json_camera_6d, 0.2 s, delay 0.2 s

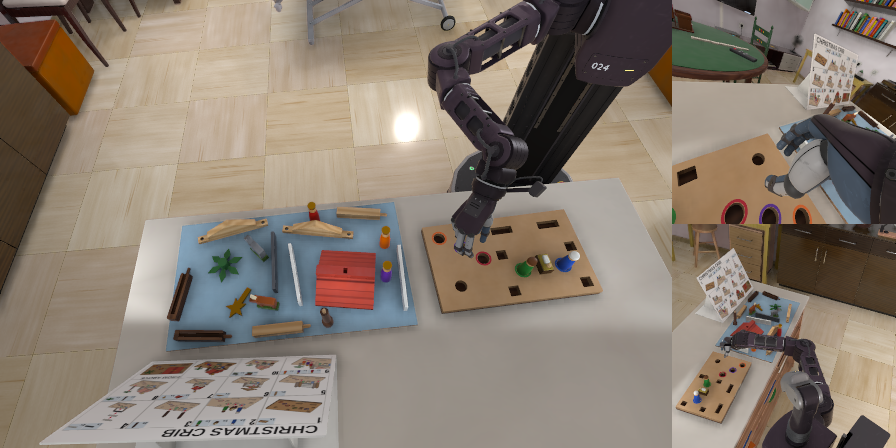R 297 45 783, 26 67 70, -77 58 -27, 34, tips 12 16 104, 20 62 105, 5 63 105, -8 33 55, -18 32 50. Base. Camera 1597, -7 -48 -87
{"arm": {"position": [0.297, 0.045, 0.783], "rotation": [0.581, 0.468, -0.666, -0.772, 0.576, -0.269], "gripper": 0.034, "thumb": [0.012, 0.016, 0.104], "index": [0.020, 0.062, 0.105], "middle": [0.005, 0.063, 0.105], "ring": [-0.008, 0.033, 0.055], "little": [-0.018, 0.032, 0.050]}, "base": [0.000, 0.000, 0.000]}

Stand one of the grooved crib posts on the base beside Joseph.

{"arm": {"position": [0.297, 0.045, 0.782], "rotation": [0.582, 0.467, -0.666, -0.771, 0.577, -0.270], "gripper": 0.034, "thumb": [0.012, 0.015, 0.104], "index": [0.020, 0.062, 0.105], "middle": [0.005, 0.063, 0.105], "ring": [-0.008, 0.033, 0.054], "little": [-0.018, 0.032, 0.050]}, "base": [0.008, -0.021, 0.001]}
